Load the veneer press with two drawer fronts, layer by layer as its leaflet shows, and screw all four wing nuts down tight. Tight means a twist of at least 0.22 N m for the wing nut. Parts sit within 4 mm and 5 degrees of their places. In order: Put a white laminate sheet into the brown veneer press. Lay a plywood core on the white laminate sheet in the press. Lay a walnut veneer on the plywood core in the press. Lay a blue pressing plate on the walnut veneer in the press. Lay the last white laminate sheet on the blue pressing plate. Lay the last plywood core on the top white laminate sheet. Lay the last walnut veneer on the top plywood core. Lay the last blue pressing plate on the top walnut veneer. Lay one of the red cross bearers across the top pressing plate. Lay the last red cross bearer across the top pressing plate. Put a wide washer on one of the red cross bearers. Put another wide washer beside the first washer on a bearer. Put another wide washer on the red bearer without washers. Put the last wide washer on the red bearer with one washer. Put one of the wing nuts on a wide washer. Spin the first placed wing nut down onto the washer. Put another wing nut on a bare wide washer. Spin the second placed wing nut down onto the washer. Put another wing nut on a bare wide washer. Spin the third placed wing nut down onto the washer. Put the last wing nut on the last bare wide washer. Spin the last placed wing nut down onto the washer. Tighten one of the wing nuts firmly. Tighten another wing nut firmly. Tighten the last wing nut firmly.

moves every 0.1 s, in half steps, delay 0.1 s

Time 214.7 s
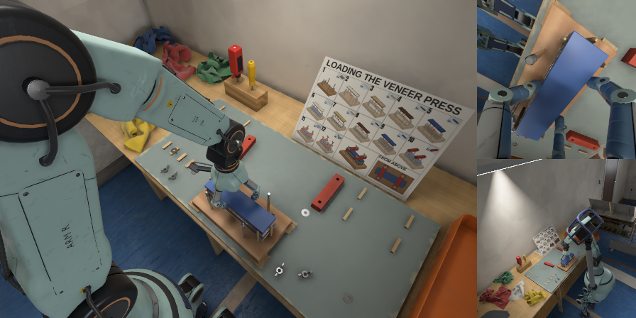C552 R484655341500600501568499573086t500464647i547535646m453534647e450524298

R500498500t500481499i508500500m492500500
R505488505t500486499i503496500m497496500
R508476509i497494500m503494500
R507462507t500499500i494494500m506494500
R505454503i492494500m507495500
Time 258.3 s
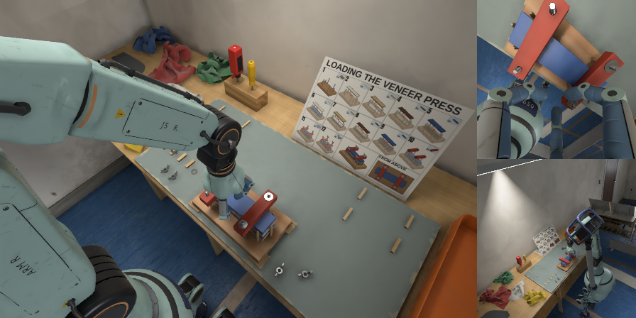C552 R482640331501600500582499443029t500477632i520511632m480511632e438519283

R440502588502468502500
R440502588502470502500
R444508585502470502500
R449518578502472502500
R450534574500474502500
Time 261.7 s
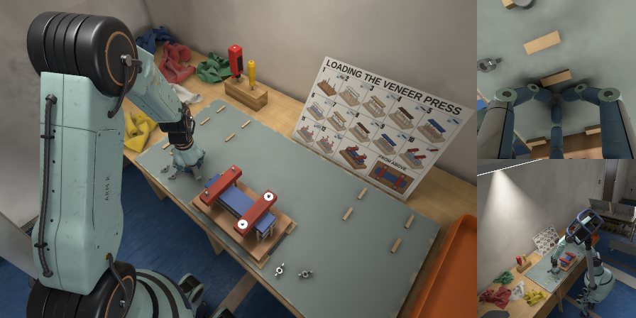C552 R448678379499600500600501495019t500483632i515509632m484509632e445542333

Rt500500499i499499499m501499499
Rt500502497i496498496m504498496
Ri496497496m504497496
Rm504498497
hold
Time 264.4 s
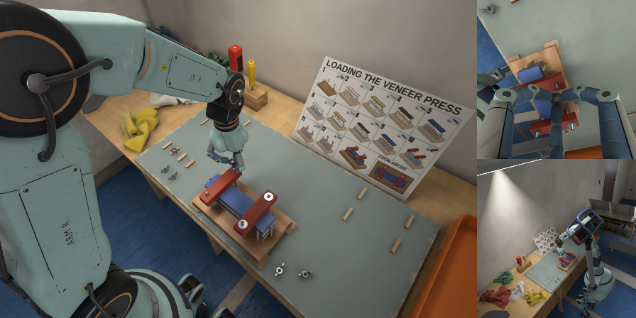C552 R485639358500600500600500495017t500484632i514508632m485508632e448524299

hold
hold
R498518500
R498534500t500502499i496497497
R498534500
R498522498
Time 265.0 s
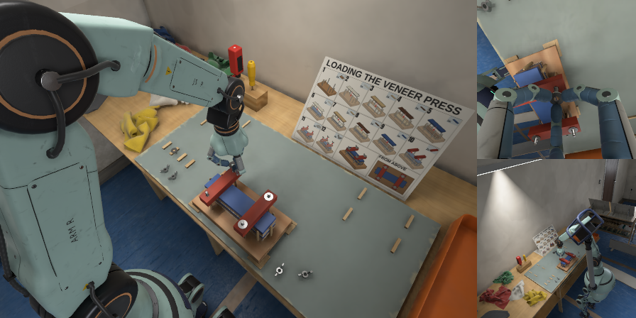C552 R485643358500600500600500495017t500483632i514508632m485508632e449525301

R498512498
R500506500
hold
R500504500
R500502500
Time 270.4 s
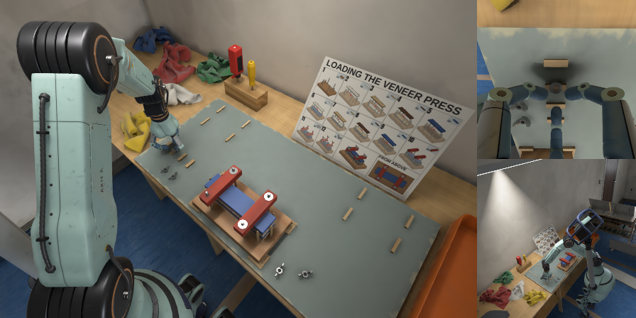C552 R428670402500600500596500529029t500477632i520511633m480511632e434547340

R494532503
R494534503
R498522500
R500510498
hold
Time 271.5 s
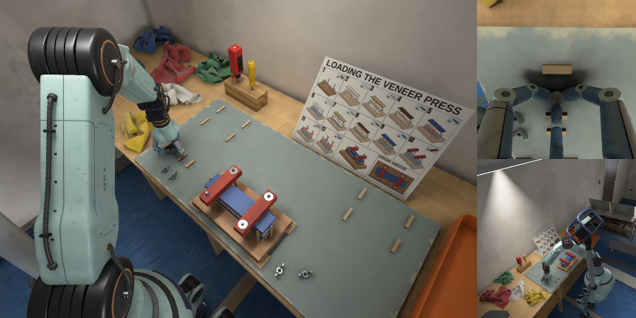C552 R427676402500600500596500529021t500482632i516509632m484509632e433550343

Rt500503500i496498500m504498500
Rt500500499i499499499m501499499
Rt500502498i496497497m504498497
hold
hold
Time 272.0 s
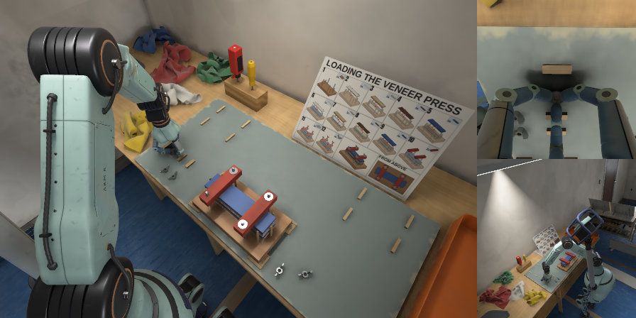C552 R427676402500600500596500529017t500483633i515508633m485508632e433550343

R502484500
R503468495
R511458482
R522456464
R535454445
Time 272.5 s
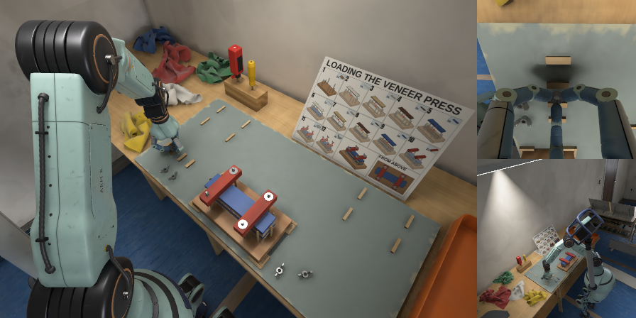C552 R429669400500600501596500529017t500483633i515508633m485508632e434546339

R547454431
R551452420
R552450416
R554448415
R554448415
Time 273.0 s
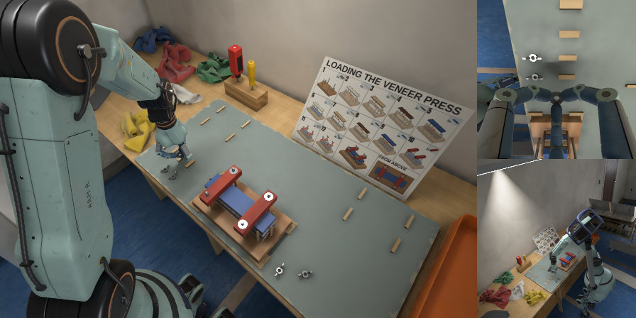C552 R443655377500600501596500529017t500483633i515508633m485508632e440530316

R552450418
R554450417
R556452415
R554458413
R552470416
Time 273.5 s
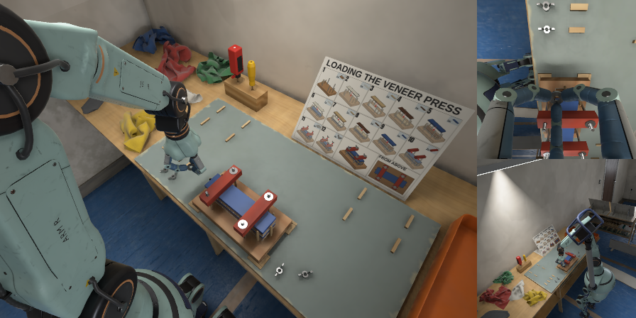C552 R458642354499600502596500529017t500483633i515508633m485508632e440521291

R549482422
R541490436
R530494452
R518496474
R507498493
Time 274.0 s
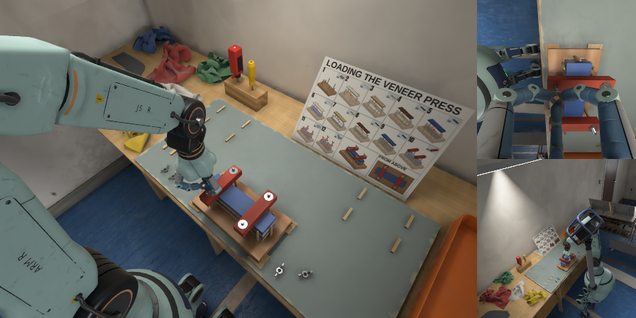C552 R467639339499600501596500529017t500483633i515508633m485508632e436519282

hold
R500500500498500500500i495498497m504497498
R500500500
hold
hold
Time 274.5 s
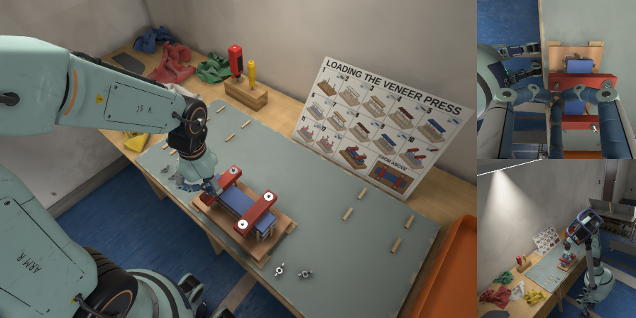C552 R467639339499600500596501529017t500483633i514508633m485508633e436519282

R500518500
R498534498
R498532498
R500522498
R500512500
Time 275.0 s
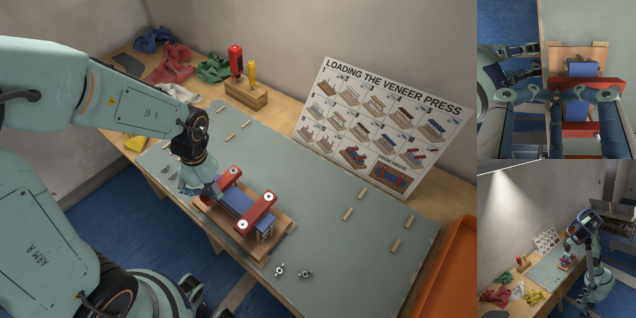C552 R467645339499600500596501529017t500483633i514508632m485508633e438519285

R500506500
R500504500
hold
R500502500
hold
hold
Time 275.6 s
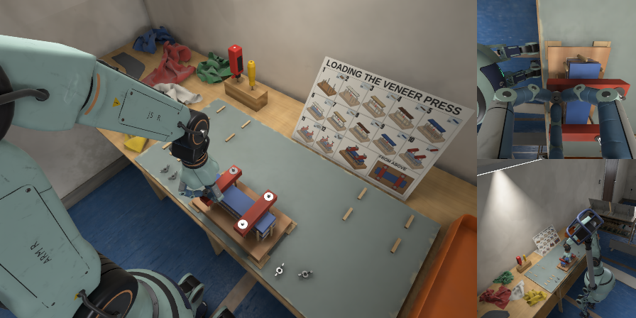C552 R467646339500600500596500529017t500483633i514508632m485508633e439520287

Rm505498496
hold
R500504500
R500510500
R500512498
R500512498
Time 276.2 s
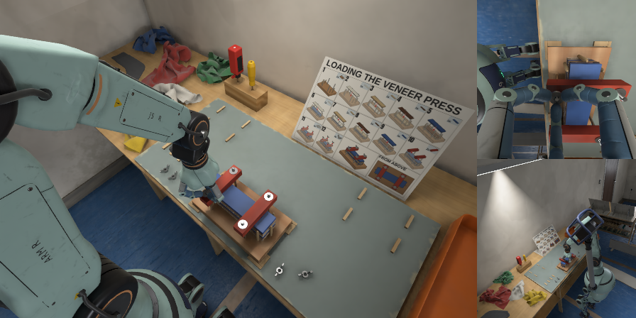C552 R467648339500600500596500529017t500483633i514508632m485508632e440520288

R500512500
R500508500
R500504500
hold
hold
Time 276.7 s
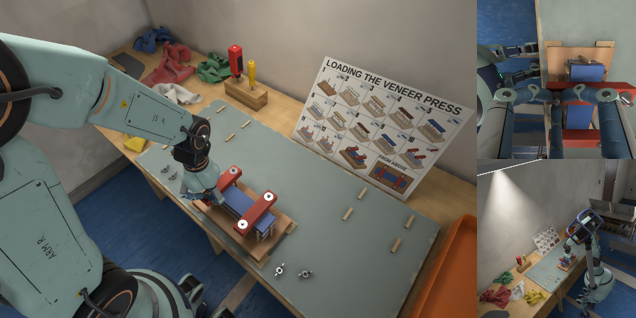C552 R467650339500600500596500529017t500483633i515508632m485508632e441520290

hold
Rt500501499i498499499m502499499
Rt500501500i499500500m501500500
Rt500498500i502501500m498501500
Rt500495500i504502500m496502500
Rt500494500i505503500m495503500
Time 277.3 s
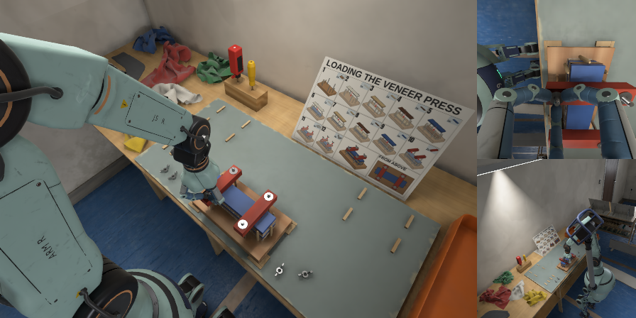C552 R467650339500600500596500529018t500483633i515508633m485508632e441520290

hold
hold
hold
R500492500
R500474500
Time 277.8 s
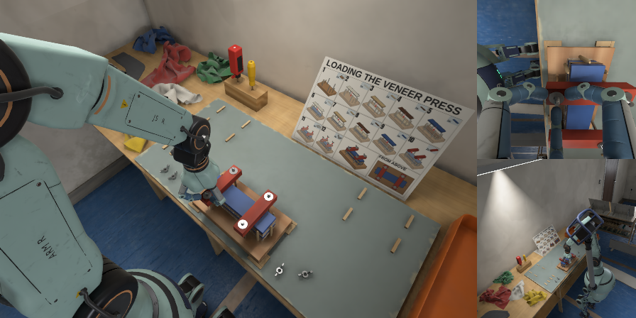C552 R467650339500600500596500529029t500477633i520511633m480511632e441520290

R500460500
R500456500
R500464500
hold
hold
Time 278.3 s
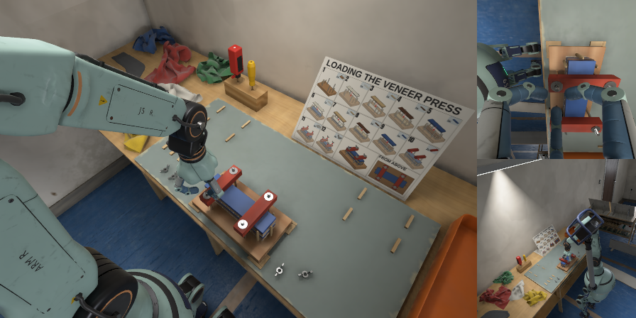C552 R467640339500600500596500529029t500477633i520511633m480511632e437519283

hold
R500500500
hold
Rt500493506i506504506m494504506
Rt500478514i522513515m478513515
Rt500456515i537521515m464521515
Rt500453507i542524507m458524507
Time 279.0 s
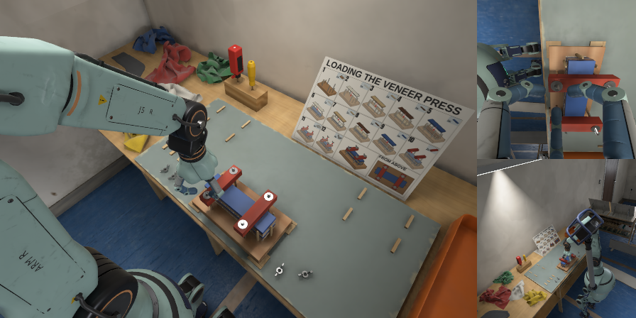C552 R467640339499600500596500529061t500462644i533519644m467519644e437519282

Rt500469500i528516500m472516500
Rt500483497i516509497m484510497
hold
hold
Rt500498500
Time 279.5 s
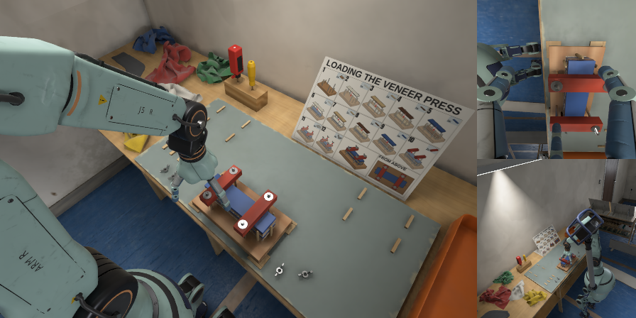C552 R467640339499600500596500529142t500419647i570540647m430541647e437519282

Ri501501500m499500500
R497496505500496500500t500510500i492496500m509495500
R486484515500482500500t500513500i490494500m511493500
R474478525500464500500t500511500i491495500m510494500
R466486535500446500500t500508500i491495500m509494500
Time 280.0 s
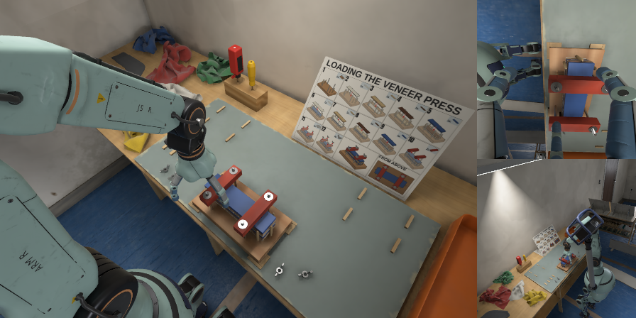C552 R466639340499600500594500535130t500427647i563537647m437536647e436519282

R460498538500434500500t500506500i491495500m510494500
R460506540500428502500t500505500i491495500m510494500
R460512540500426502500t500506500i491495500m510494500
R460522540500428502500t500507500i491495500m510494500
R460530540500428502500t500508500i491494500m510494500
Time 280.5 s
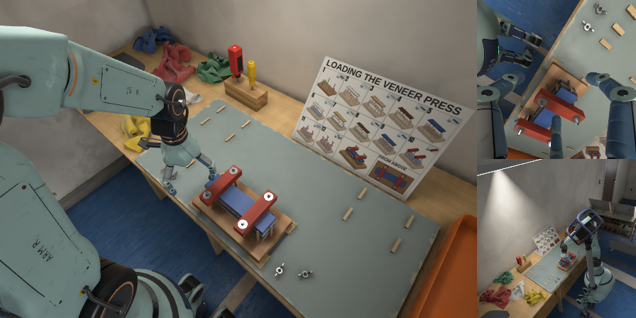C552 R455638350500600500557500582102t500437647i550529647m452528647e438519286

R460540538500428500500t500508500i491494500m510494500
R460548538500428500500t500508500i490494500m511494500
R460552538500428502500t500508500i490494500m511494500
R460552540500428502500t500508500i489494500m511494500
R462552537502428502500t500511500i489494500m510494500
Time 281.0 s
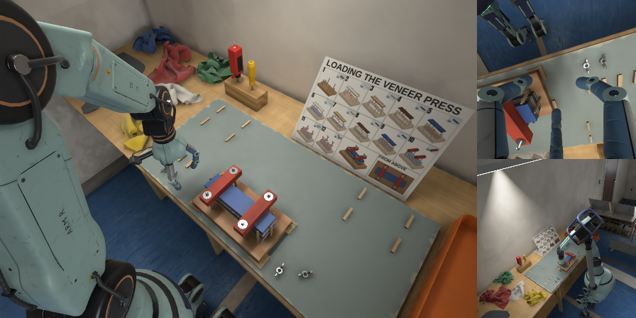C552 R445649360500600499493501600070t500450647i536521647m467519647e440523302

R460554538502428502500t500512500i490494500m505497500
R460552538500432502500t500513500i494497500m504498500
R464550535500440502500t500513499i496498499
R469542530502460500500t500503499i494497498m505497498
R478530522502478500500t500503500i499499500m501500500
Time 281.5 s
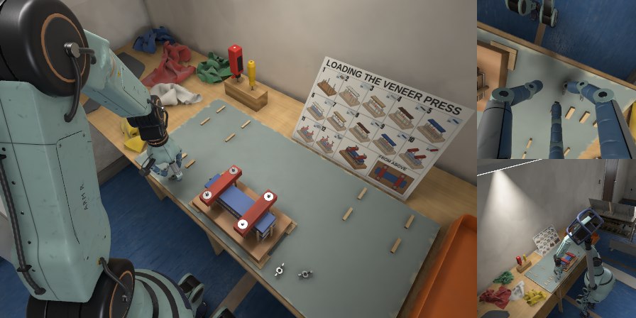C552 R434664370500600499435501576041t500468647i524514647m477514647e438531319

Rt500503499i498499499m502499499
Rt500507498i495497498m505497498
R500498500t500502500i501501500m498501500
Rt500500501
hold
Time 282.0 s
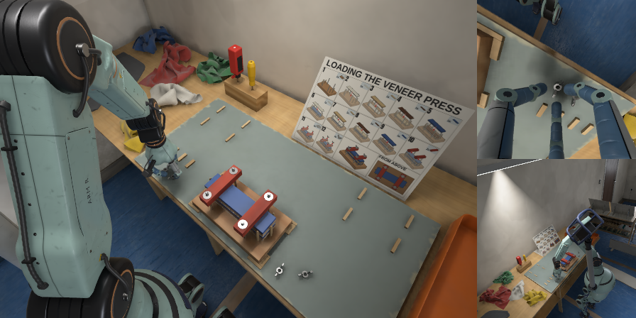C552 R431668373500600500428500569030t500475645i519511645m481511645e436534324

Ri502501501
hold
hold
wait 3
R498518500
R494532501
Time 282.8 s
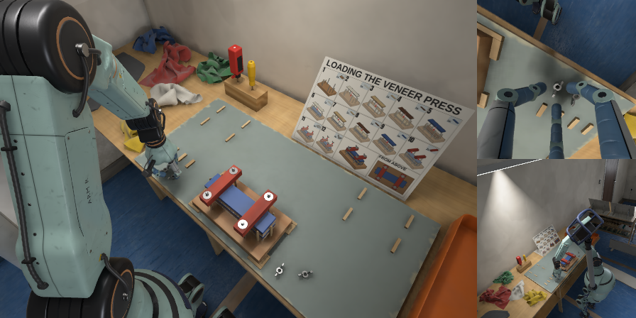C552 R431668373500600500428500569037t500473647i523513647m477513646e436534324

R494534501
R498524500
R500514500
hold
hold
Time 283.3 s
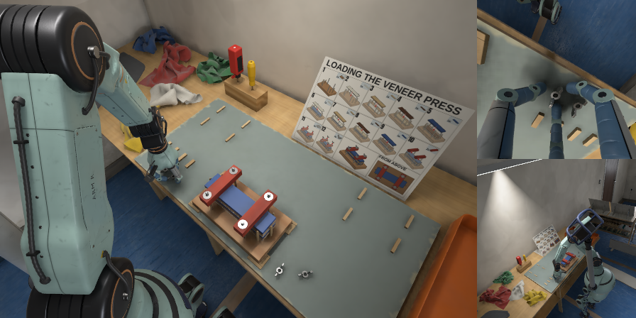C552 R430674374500600500428500569037t500473647i523513647m477513646e436538329

Rt500505500i496498500m503498500
hold
Rt500505500i495498500m503498500
Rt500505500i495497500m503498501
Rt500505500i495497500m503498500
Rt500505500i495497500m504498500
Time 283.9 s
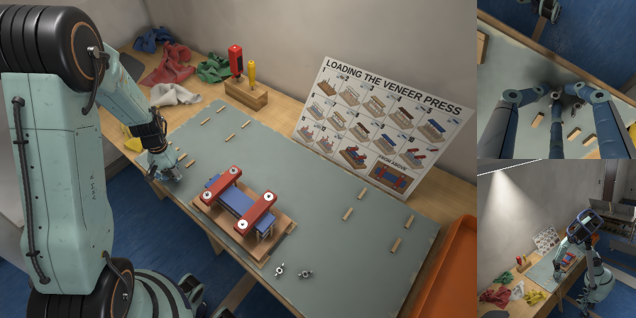C552 R430674374500600500428500569028t500480647i520511647m480511646e436538329

Rt500505500i495497500m505497500
Rt500505500i495497500
Rt500505500i495497500m504497500
Rt500500499i498499499m505497499
Rt500499499m506497499
